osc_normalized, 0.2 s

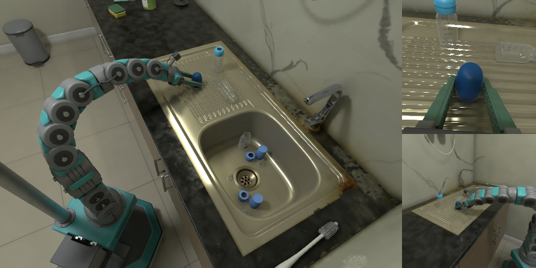R 597 -258 208, 58 -62 -53, -73 -68 0, 45. Camera -166 -493 904, 57 15 -81, 30 -95 4

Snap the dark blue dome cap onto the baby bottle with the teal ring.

[0.024, 0.004, 0.048, -0.005, 0.004, 0.021, -0.07]
